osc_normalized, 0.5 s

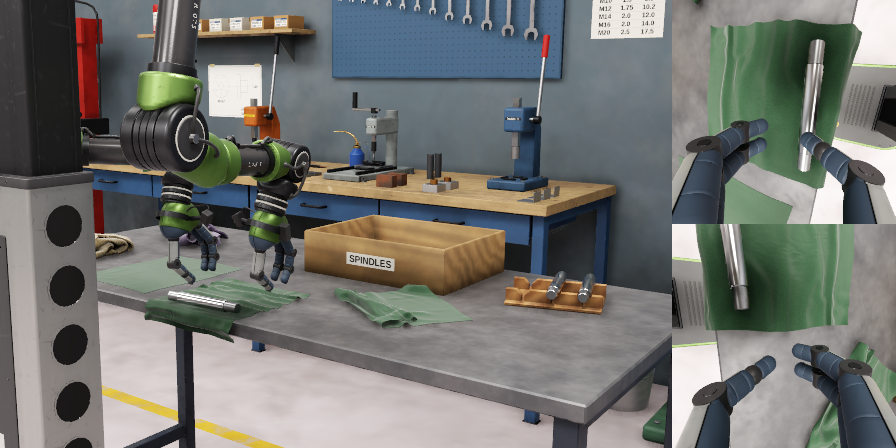R 323 -153 72, 31 16 -94, 94 6 33, 18, tips 0 -17 144, 12 17 146, -12 18 146. L 297 26 71, 32 -13 -94, -95 -4 -32, 35, tips 0 27 145, 12 -25 146, -12 -26 147. Base. Camera -873 -1194 458, 79 59 -17, 60 -80 0

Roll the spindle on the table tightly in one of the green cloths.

[0.020, -0.186, -0.008, -0.168, 0.064, -0.063, 0.62, 0.000, -0.072, 0.027, 0.000, 0.058, 0.014, 0.000, 0.051, 0.015, -0.015, -0.060, -0.009, 0.150, 0.076, 0.060, 0.43, 0.000, 0.000, 0.000, 0.000, 0.000, 0.000, 0.000, 0.000, 0.000, 0.000, 0.000, 0.000]
